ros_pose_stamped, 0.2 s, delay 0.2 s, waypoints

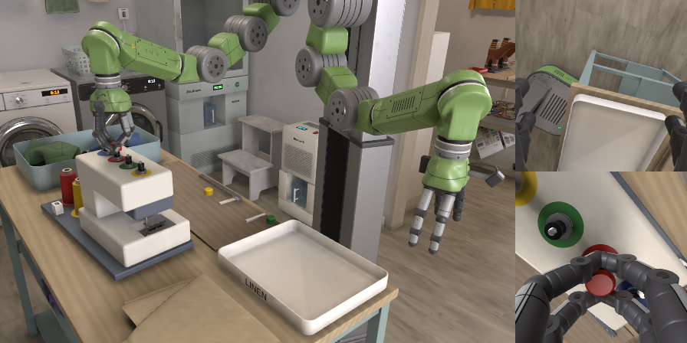R 608 64 1041, 0 0 -100, 95 -31 0, 0, tips 19 -3 145, 18 3 145, -18 2 145, -18 -4 144. L 47 587 998, 0 0 -100, 84 55 0, 126, tips 18 74 147, 18 -74 147, -18 -74 147, -18 74 147. Base. Camera 619 1169 1422, -31 -87 -39, -94 33 1
right_pose: {position: {x: 0.6081, y: 0.0637, z: 1.0406}, orientation: {x: 0.808, y: 0.589, z: 0.000, w: 0.000}}
right_gripper: {position: 0.0000}
right_thumb: {thumb_x: 0.0193, thumb_y: -0.0027, thumb_z: 0.1451}
right_index: {index_x: 0.0184, index_y: 0.0030, index_z: 0.1447}
right_middle: {middle_x: -0.0184, middle_y: 0.0022, middle_z: 0.1445}
right_ring: {ring_x: -0.0184, ring_y: -0.0038, ring_z: 0.1443}
left_pose: {position: {x: 0.0469, y: 0.5870, z: 0.9976}, orientation: {x: -0.475, y: -0.880, z: 0.001, w: 0.000}}
left_gripper: {position: 0.1261}
left_thumb: {thumb_x: 0.0184, thumb_y: 0.0740, thumb_z: 0.1466}
left_index: {index_x: 0.0184, index_y: -0.0741, index_z: 0.1465}
left_middle: {middle_x: -0.0184, middle_y: -0.0741, middle_z: 0.1465}
left_ring: {ring_x: -0.0184, ring_y: 0.0741, ring_z: 0.1465}
base: {forward: 0.0000, left: 0.0000, turn_left: 0.000}

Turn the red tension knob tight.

right_pose: {position: {x: 0.6077, y: 0.0640, z: 1.0410}, orientation: {x: 0.807, y: 0.591, z: 0.002, w: 0.001}}
right_thumb: {thumb_x: 0.0183, thumb_y: -0.0053, thumb_z: 0.1453}
right_index: {index_x: 0.0184, index_y: 0.0040, index_z: 0.1443}
right_middle: {middle_x: -0.0184, middle_y: 0.0035, middle_z: 0.1442}
right_ring: {ring_x: -0.0184, ring_y: -0.0051, ring_z: 0.1444}
left_pose: {position: {x: 0.0470, y: 0.5874, z: 0.9973}, orientation: {x: -0.480, y: -0.877, z: 0.000, w: -0.002}}
base: {forward: 0.0000, left: 0.0006, turn_left: -0.001}
